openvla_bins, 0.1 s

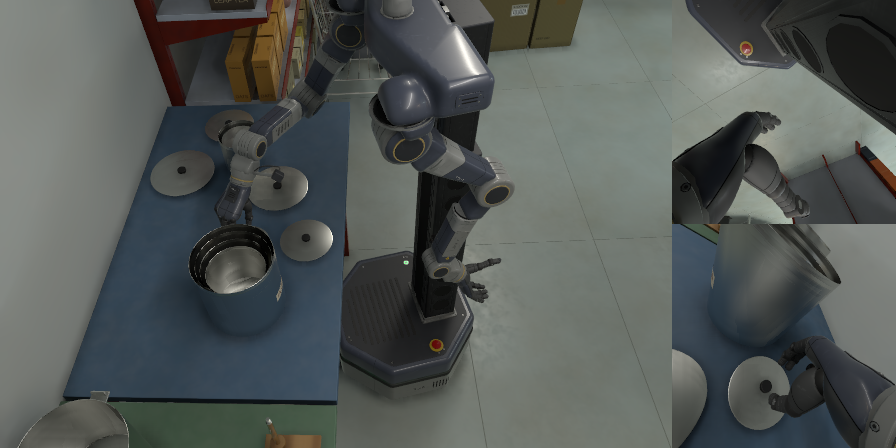R -253 18 1520, 5 66 75, -52 66 -55, 45, tips 15 17 124, 24 77 126, 6 77 125, -10 40 66, -21 39 59. L 454 150 1664, 97 -9 23, 12 -66 -74, 96, tips 15 21 118, 21 -115 119, 4 -115 120, -13 -116 117, -28 -113 96. Base. Camera 2051, -7 -64 -77

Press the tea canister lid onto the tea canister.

128 128 128 128 128 128 122 128 128 128 128 128 128 128 128 128 128 128 128 128 128 128 128 128 128 128 128 128 255 128 128 128 128 128 128 128 128 128 128 128 128 128 128 128 128 128 128
